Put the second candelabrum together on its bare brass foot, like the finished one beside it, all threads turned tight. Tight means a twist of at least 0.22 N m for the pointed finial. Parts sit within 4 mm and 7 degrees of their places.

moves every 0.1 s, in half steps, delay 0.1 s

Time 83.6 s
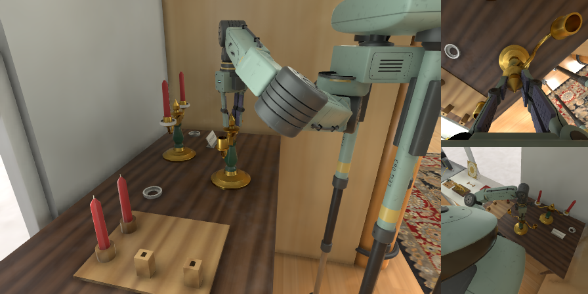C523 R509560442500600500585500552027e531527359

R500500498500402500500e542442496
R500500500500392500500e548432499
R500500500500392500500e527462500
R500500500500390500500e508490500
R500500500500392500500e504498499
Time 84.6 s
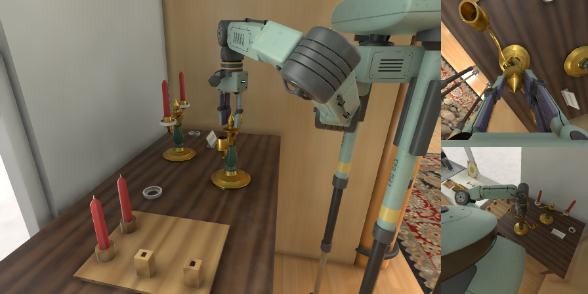C523 R509559442500600500421500562037e541512358

R500500500500394500500e498504500
R500500500500394500500e496504499
R500500500500390500500e498502500
R500500500500390500500e502498500
R500500500500394500500e504494501
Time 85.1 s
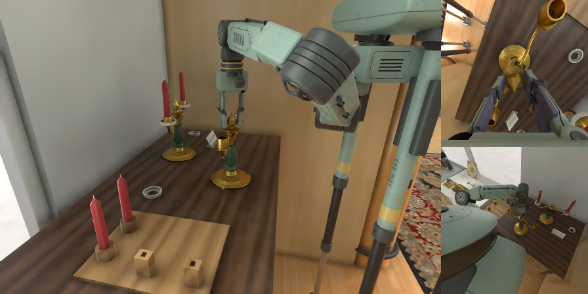C523 R509559442500600500406500465037e541513358

R500500500500390500500e500500500
R500500500500390500500e498502501
R500500500500390500500e502496500
R500500500500390500500e504492501
R500500500500392500500e500500500
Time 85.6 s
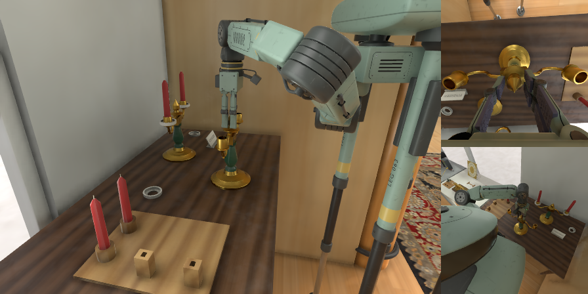C523 R509559442500600500482500402037e541512358

R500500500500392500500e494510501
R500500500500392500500e494510499
R500500500500390500500e500500500
R500500500500392500500e504494499
R500500500500394500500
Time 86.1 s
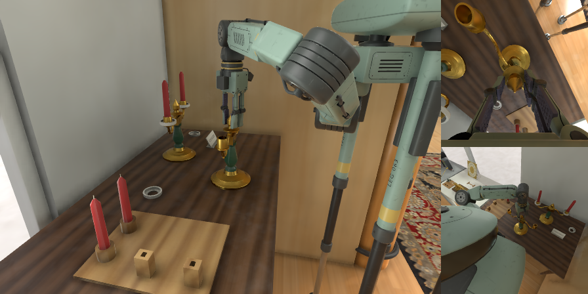C523 R509559442500600500574500433037e541512359

R500500500500418500500e510486500
R500498500500442500483e500502498
R500500500502490500500
R500500500500536500500
R500500500500574500500
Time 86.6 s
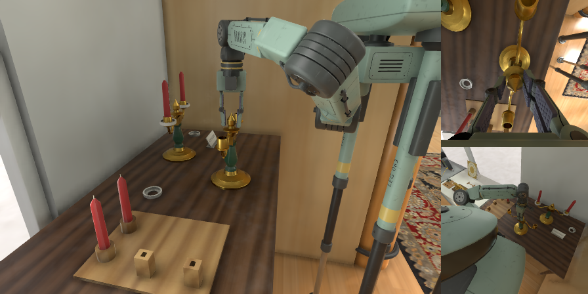C523 R509559442500600500599500488031e542511358

R500500502500598500500
R500500500500608500500e475536500
R500500500500610500500e494508501
R500500500500610500490e498502500
R500500500500612500500e498502501
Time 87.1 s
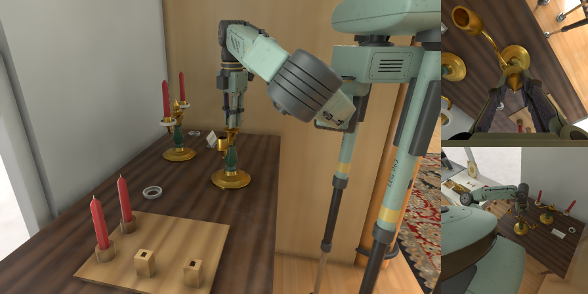C523 R509559442500600500556500417026e536520358

R500500500500608500500e502498500
R500500500500610500500e502498500
R500500500500608500500e498502500
R500500500500608500500e498502500
R500500500500610500500e502496500
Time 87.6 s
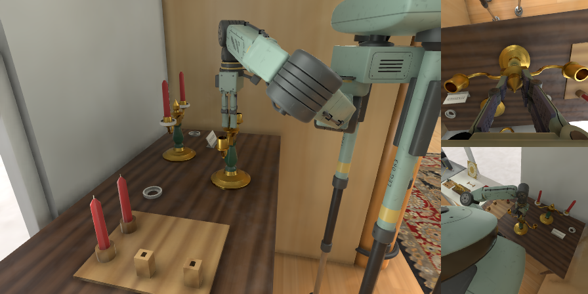C523 R509559442500600500457500410026e535521358

R500500500500608500500e502498500
R500500500500606500500e498504500
R500500500500610500500e498504500
R500500500500608500500e502496500
R500500500500612500500e502496500
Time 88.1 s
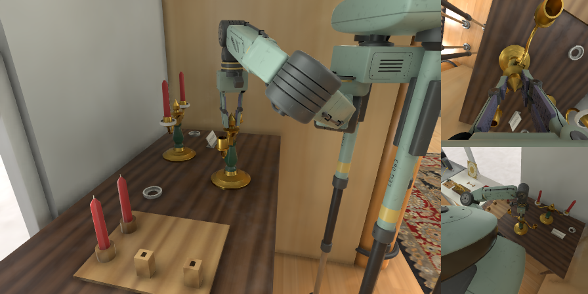C523 R509560442500600500401500490026e535521358

R498500500500608500500e498502500
R498500500500610500500e496506501
R498500500500608500500e502498500
R498498500500608500500e502496500
R498498500500608500500e498502501
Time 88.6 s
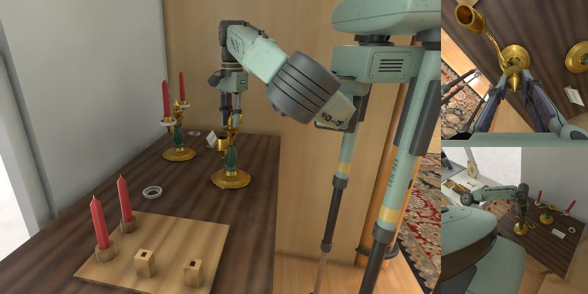C523 R510560442500600500441500581026e535521358

R498498501500610500500e495502503
R500498502500610500500e500498500
R500498502500610500500e502494500
R500498502500608500500e494508501
R500498502500604500500e476534505
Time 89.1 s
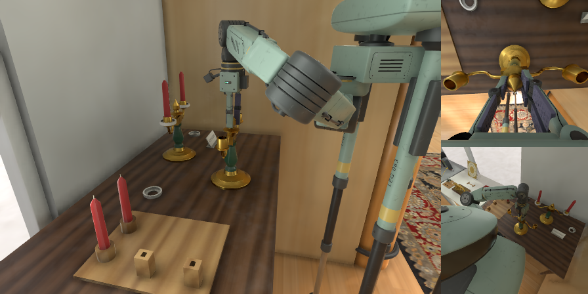C523 R509560442500600500539500592026e535521358

R500498502500586500500
R500498502500560500500e476534507
R500498502500532500500
R500498502500512500500
hold
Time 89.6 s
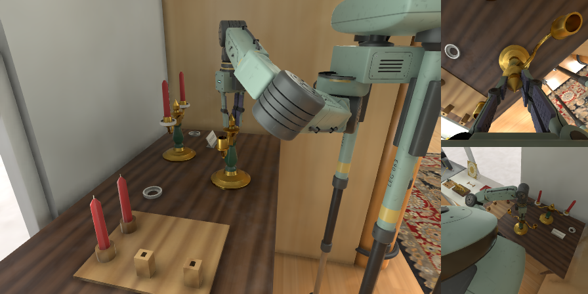C523 R509560442500600500588500547026e530529359

hold
R500498502500476500511
R500498502500450500500e520468492
R500500500500422500500
R500500498500402500500e541442493
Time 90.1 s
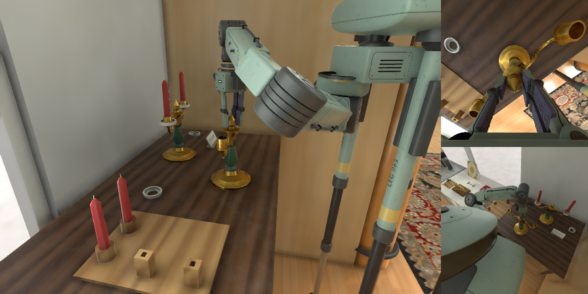C523 R509559442500600500579500561034e532526359

R500500500500394500500
R500498500500394500500
R500500500500394500500e527464500
R500500500500392500500e509490498
R500500500500392500500e499504498
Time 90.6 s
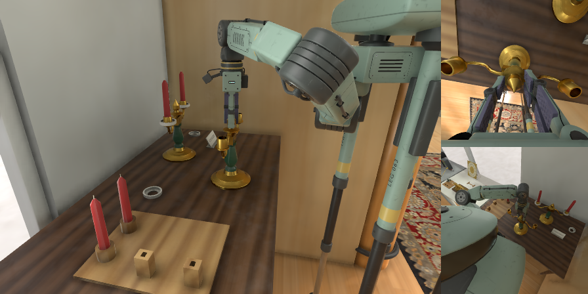C523 R509559442500600500493500600037e541512359

R500500500500390500500e504496499
R500500500500392500500e506494499
R500500500500394500500e500502498
R500500500500390500500e492512498
R500500500500390500500e494510499
